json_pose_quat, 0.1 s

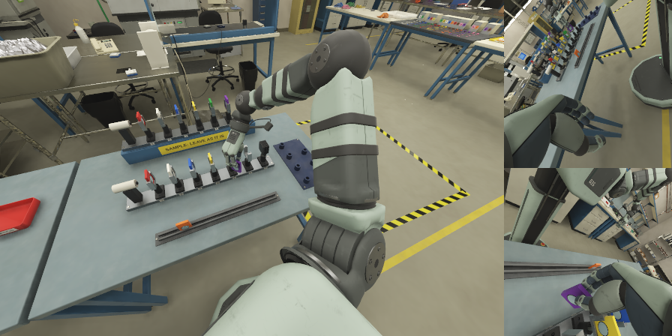R 444 -266 154, -1 0 -100, -30 95 0, 4, tips 12 31 104, 20 47 105, 5 48 105, -8 36 47. L 197 482 159, -8 9 -99, -61 79 12, 30, tips 13 -18 104, 17 -60 105, 3 -60 105, -11 -61 103. Base. Head -41 50. Camera 111 -50 601, 48 -42 -77, -66 -75 0
{"right": {"position": [0.444, -0.266, 0.154], "rotation": [0.003, 0.152, -0.988, -0.001], "gripper": 0.004, "thumb": [0.012, 0.031, 0.104], "index": [0.020, 0.047, 0.105], "middle": [0.005, 0.048, 0.105], "ring": [-0.008, 0.036, 0.047]}, "left": {"position": [0.197, 0.482, 0.159], "rotation": [0.024, 0.322, -0.945, -0.057], "gripper": 0.030, "thumb": [0.013, -0.018, 0.104], "index": [0.017, -0.060, 0.105], "middle": [0.003, -0.060, 0.105], "ring": [-0.011, -0.061, 0.103]}, "base": [0.000, 0.000, 0.000], "head": [-0.715, 0.880]}

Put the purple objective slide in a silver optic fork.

{"right": {"position": [0.457, -0.288, 0.166], "rotation": [0.003, 0.072, -0.997, -0.001], "gripper": 0.000, "thumb": [0.014, 0.039, 0.102], "index": [0.019, 0.044, 0.104], "middle": [0.005, 0.044, 0.103]}, "left": {"gripper": 0.029, "thumb": [0.012, -0.018, 0.104], "middle": [0.003, -0.061, 0.106], "ring": [-0.011, -0.061, 0.102]}}
